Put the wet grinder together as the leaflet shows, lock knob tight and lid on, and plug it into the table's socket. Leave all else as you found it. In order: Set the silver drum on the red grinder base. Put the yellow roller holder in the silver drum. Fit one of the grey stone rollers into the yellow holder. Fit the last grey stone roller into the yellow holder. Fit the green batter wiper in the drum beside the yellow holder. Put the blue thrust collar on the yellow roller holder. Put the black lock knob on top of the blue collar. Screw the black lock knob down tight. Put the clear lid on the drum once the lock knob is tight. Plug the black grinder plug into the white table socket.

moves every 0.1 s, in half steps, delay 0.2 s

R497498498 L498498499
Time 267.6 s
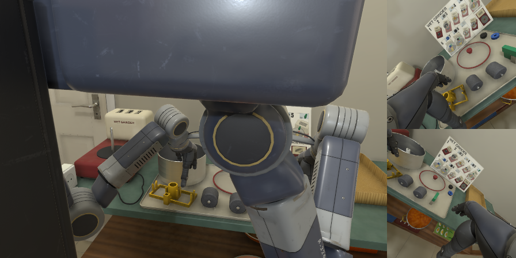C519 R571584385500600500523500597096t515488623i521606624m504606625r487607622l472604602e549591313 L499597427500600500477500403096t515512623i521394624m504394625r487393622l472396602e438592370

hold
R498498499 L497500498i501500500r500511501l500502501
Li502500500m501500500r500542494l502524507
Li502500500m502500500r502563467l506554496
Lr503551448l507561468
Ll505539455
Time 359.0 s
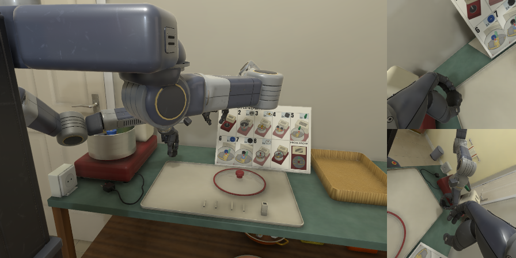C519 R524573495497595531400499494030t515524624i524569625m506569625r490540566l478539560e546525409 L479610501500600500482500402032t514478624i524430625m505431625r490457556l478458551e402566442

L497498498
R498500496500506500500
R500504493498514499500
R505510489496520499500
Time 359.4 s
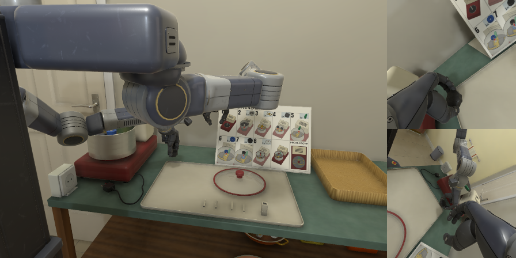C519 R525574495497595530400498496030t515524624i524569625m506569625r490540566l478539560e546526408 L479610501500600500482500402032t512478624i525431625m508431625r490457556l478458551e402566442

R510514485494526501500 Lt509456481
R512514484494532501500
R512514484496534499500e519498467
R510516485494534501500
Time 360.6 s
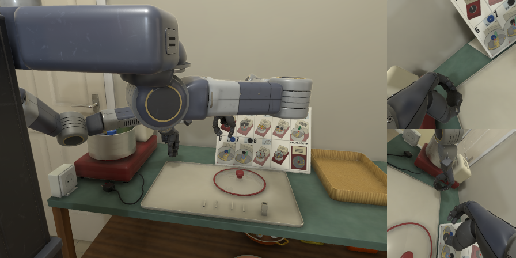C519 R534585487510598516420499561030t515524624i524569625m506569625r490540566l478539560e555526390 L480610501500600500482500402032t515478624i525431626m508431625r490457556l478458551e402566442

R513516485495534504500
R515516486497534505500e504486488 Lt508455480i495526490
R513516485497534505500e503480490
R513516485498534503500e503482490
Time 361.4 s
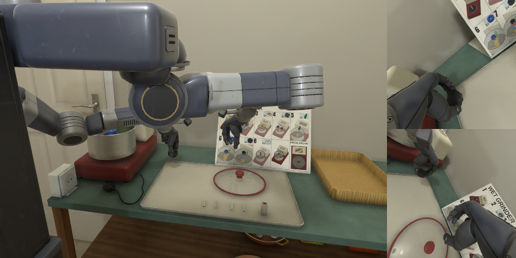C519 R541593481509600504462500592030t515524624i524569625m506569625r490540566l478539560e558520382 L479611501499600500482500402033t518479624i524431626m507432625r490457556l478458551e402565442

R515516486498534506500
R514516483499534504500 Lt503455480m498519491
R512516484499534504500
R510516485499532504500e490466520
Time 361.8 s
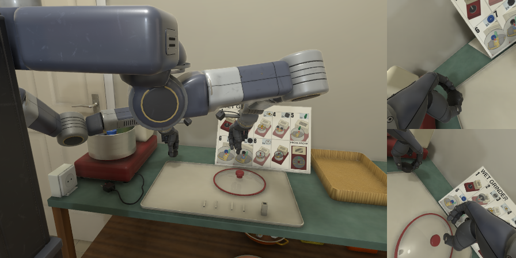C519 R545597478505600501487500599030t515524624i524569625m506569625r490540566l478539560e557514381 L479610501500600500482500402033t519479624i524431626m507432625r490457556l478458551e402566442

R512514487501530506500e494482515
R510510490501524506500e499498504 Lt502455480m499519492
R507508490499518504500e502510501
R503504492499510502500e500506503
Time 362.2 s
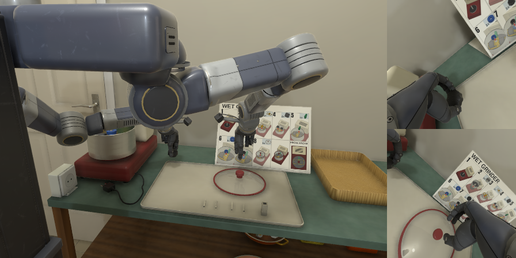C519 R548601475501600500510500599030t515524624i524569625m506569625r490540566l478539560e556507383 L479610501500600500482500402032t518479624i523431626m506432625r490457556l478458551e402566442

R498500496500504500500e500504503
hold
R496498499
Lt502455481
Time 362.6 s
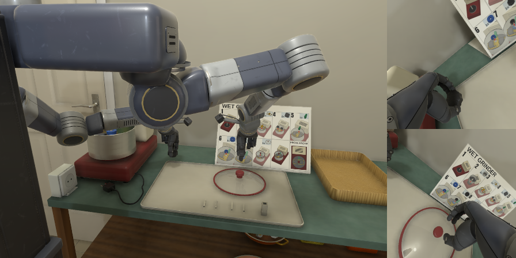C519 R549602474500600500517500599030t515524624i524569625m506569625r490540566l478539560e556508383 L480610501500600500482500402032t516479624i523431626m505432625r490457556l478458551e402566442

hold
L498490499
L498470499500498500500
L497454498500492500500
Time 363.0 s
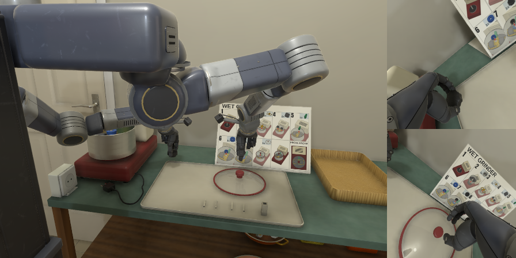C519 R549602474500600500517500599030t515524624i524569625m506569625r490540566l478539560e556508383 L479610501499600500482500402032t514479624i523431626m505432625r490457556l478458551e402566442

L495450497500480500500
L494450498500470500500
L488450499500464500500
L484450498500464500500
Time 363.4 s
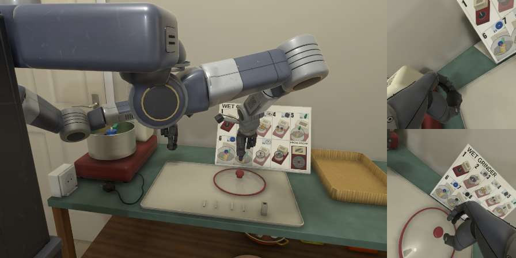C519 R549602474500600500517500599030t515524624i524569625m506569625r490540566l478539560e556508383 L479601501500600500492500400032t514479624i523431626m505432625r490457556l478458551e404563443

L478452499500464500500
L474456499500464500500
L467458501500464500500
L464462502500464500500
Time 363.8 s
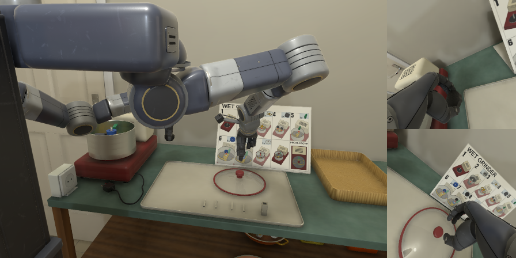C519 R549602474500600500517500599030t515524624i524569625m506569625r490540566l478539560e556508383 L476591501500600500520500402032t513479624i523431626m505432625r490457556l478458551e409558444

L461464499500464500500
L457470499499464502500
L453474501500464500500
L452478502500464500500e496484509
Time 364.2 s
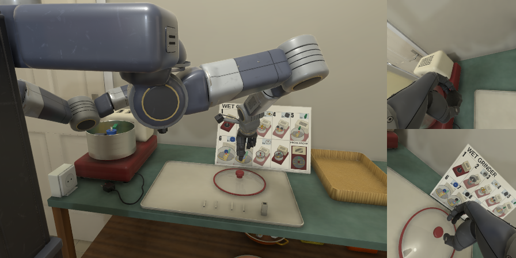C519 R549602474500600500517500599030t515524624i524569625m506569625r490540566l478539560e556508383 L468583501500600500546500411032t513479624i523431626m505432625r490457556l478458551e411554445

L450480501500464500500
L453484501499468502500
L464490499499476502500
L477492498500482500500e497488508
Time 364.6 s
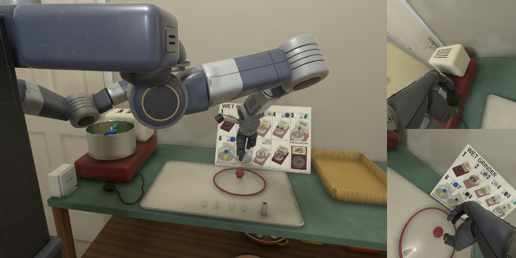C519 R549602474500600500517500599030t515524624i524569625m506569625r490540566l478539560e556508383 L458578502500600500569500427032t513479624i523431626m505432625r490457556l478458551e410551447

L488488499501486498500e476454527
L478492499500484500500e460422543
L454494502499476502500e456424537
L444492502500468500500e463432528
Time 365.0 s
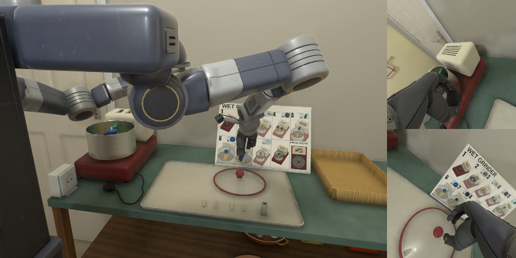C519 R549602474500600500517500599030t515524624i524569625m506569625r490540566l478539560e556508383 L453576502500600500579500439032t513479624i523431626m505432625r490457556l478458551e405542453

L447488502498464499500e472432519
L448488500498464499500e480430515
L448488500500464500500e479436509
Re500506503 L448488500500464500500e484448506
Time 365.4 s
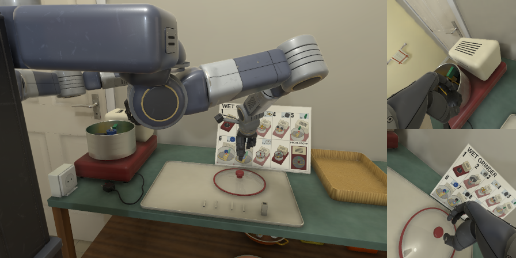C519 R549602474500600500517500599030t515524624i524569625m506569625r490540566l478539560e556508383 L443575502500600500591500458032t513479624i523431626m505432625r490457556l478458551e398531457

L448488500498464499500e486456502
L448490500498464499500e487460501
L448494500498464499500e490466500
L448496500500464500500e488474499
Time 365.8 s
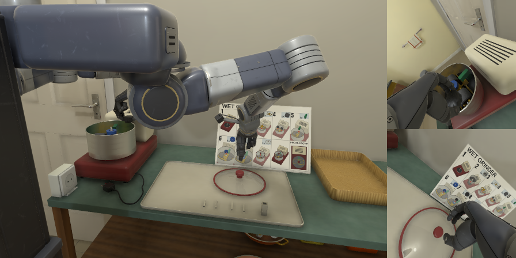C519 R549602474500600500517500599030t515524624i524569625m506569625r490540566l478539560e556508383 L432573503500600500599500485032t513479624i523431626m505432625r490457556l478458551e393519458

L448498500500464500500e488478499
L448504500500464500500t506455481m500521491e490484500
L453514501500466500500e492498501
L461524499498468499500e495516504
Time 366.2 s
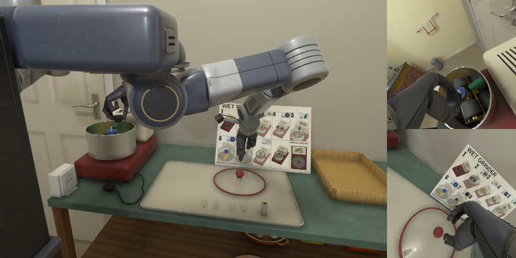C519 R549602474500600500517500599030t515524624i524569625m506569625r490540566l478539560e556508383 L421572503500600500599500513032t513479624i523431626m505432625r490457556l478458551e389512458

L474526499498474499500e502522504
L487522498500482500500e509516501
L495512497500490500500
hold
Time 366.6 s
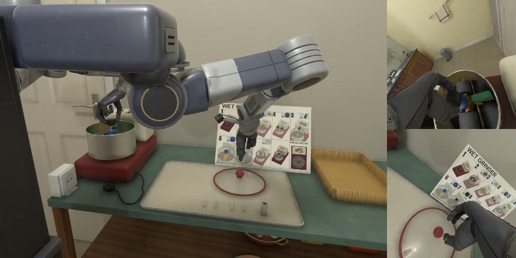C519 R549602474500600500517500599030t515524624i524569625m506569625r490540566l478539560e556508383 L414577503500600500594500534032t514479624i523431626m506432625r490457556l478458551e387513458

hold
hold
L495506497
L495514497
L497518498
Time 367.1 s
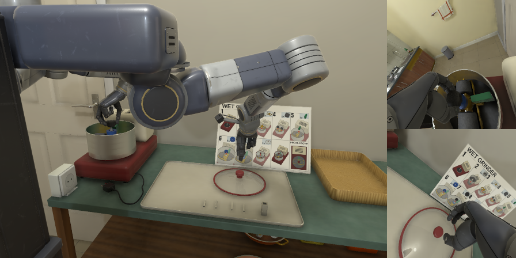C519 R549602474500600500517500599030t515524624i524569625m506569625r490540566l478539560e556508383 L414578503500600500593500537032t514479624i523431626m506432625r490457556l478458551e388514458

L497516498502504501500
L498508496502524501500
L497502498500548500500
L498502499498574499500e462470498
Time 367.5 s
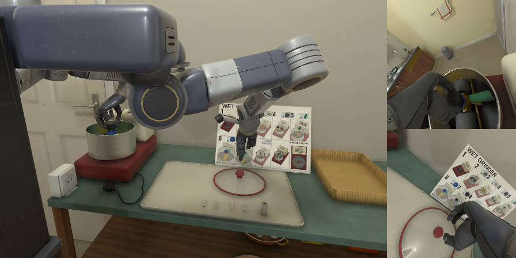C519 R549602474500600500517500599030t515524624i524569625m506569625r490540566l478539560e556508383 L414582503500600500594500534032t514479624i523431625m506432625r490457556l478458551e386515459

L497502500498594499500
L497502500500602500500e440458491
L498502499500604500500
L498502499500604500500e425464481
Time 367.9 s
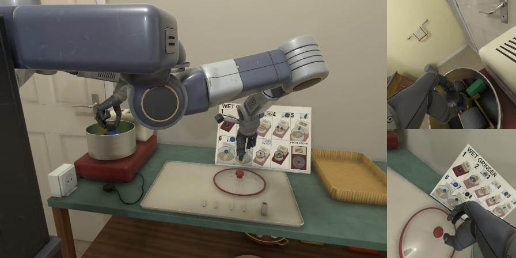C519 R549602474500600500517500599030t515524624i524569625m506569625r490540566l478539560e556508383 L414582503500600500597500475032t514479624i523431625m506432625r490457556l478458551e375507457

L498502499500604500500
L498502499500604500500e415478471
L498502499498604499500
L500502497498604499500e402516465
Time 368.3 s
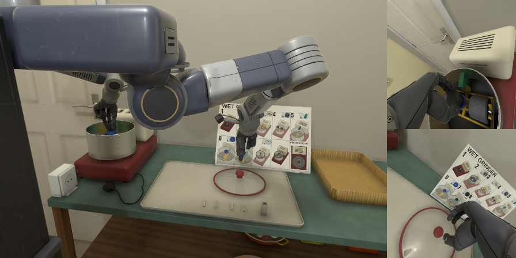C519 R549602474500600500517500599030t515524624i524569625m506569625r490540566l478539560e556508383 L414582504499600500559500419032t514479624i523431625m506432625r490457556l478458551e362502454

L500502497500602500500
L500502497501588498500
L498502496500574497500
L500502497498566499500
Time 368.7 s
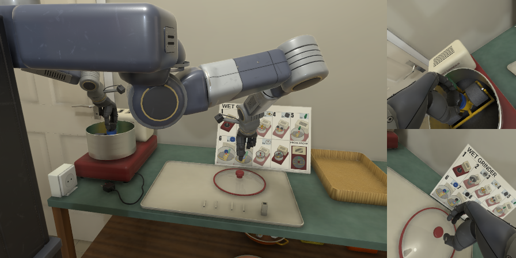C519 R549601474500600500517500599030t515524624i524569625m506569625r490540566l478539560e556508383 L414582504499600500485499401032t514479624i523431625m506432625r490457556l478458551e343503446

L500502497500564500500
L500500497501564498500
L500502497500564500500
L498502496500568500500
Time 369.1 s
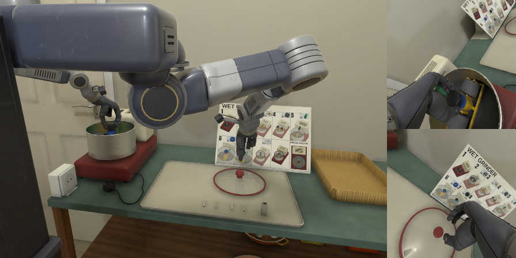C519 R549602474500600500517500599030t515524624i524569625m506569625r490540566l478539560e556508383 L414582504499600500438500422032t514479624i523431625m506432625r490457556l478458551e334509442

L498502496500576500500
L498502496500582500500
L498502496499592502500e558536536
L498502496499600502500
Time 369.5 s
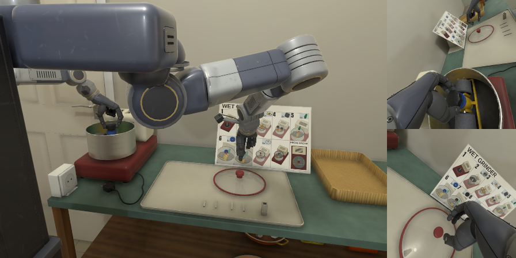C519 R549601474500600500517500599030t515524624i524569625m506569625r490540566l478539560e556508383 L414582504500600500407500463032t514479624i523431625m506432625r490457556l478458551e334525442

L498502496499604502500
L498502496500600500500e613492549
L498500496500584500500
L498500496500564503500
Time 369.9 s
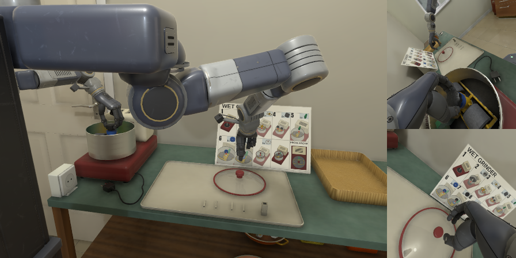C519 R549601474500600500517500599030t515524624i524569625m506569625r490540566l478539560e556508383 L414582503500600500406500535032t514479624i523431625m506432625r490457556l478458551e349531452

L498500496500536503500
hold
hold
Lt504465488i498519494m500516494
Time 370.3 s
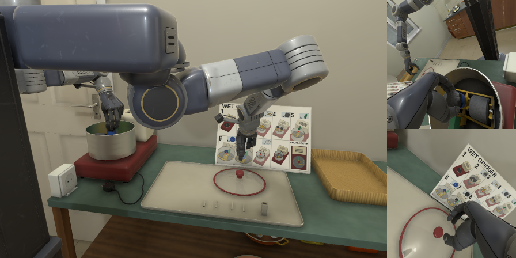C519 R549602474500600500517500599030t515524624i524569625m506569625r490540566l478539560e556508383 L414582503501600500433501574032t514479624i523431625m506432625r490457556l478458551e366528457

Lt501487498i499507499m500506499
Lt500501500i500499500m500499500
Lt500502500i500498500m500498500
Lt500502500i500496500m500497500
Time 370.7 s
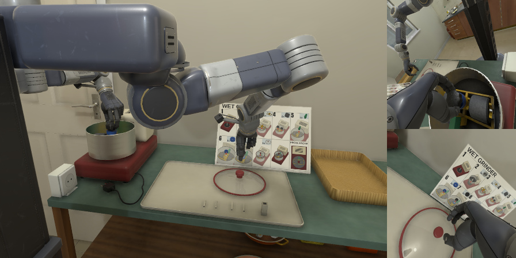C519 R549601474500600500517500599030t515524624i524569625m506569625r490540566l478539560e556508383 L415582503500600500433500575035t514481625i523431626m506431626r490457556l478458551e366528458

Lt500503499i500496500m500496500
Lt501509499i500489500m500488500r500502504l500502504
Lt501507500i500492500m500491500r500501504l500501503
Lt501503501r500502507l501502506
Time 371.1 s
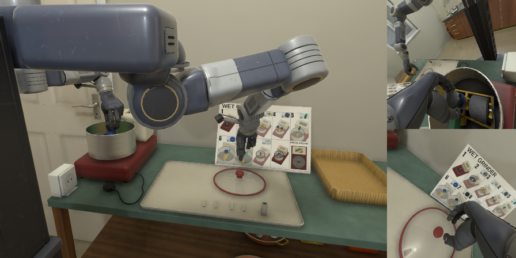C519 R549602474500600500517500599030t515524624i524569625m506569625r490540566l478539560e556508383 L415582503500600500433500574042t514484624i523426626m506427625r490457556l478458551e366528458

Lm501499500l501501503
Lt500498500r500500504l500500502
L497498498r500500502l500500502
L496496499500496500500r500500502
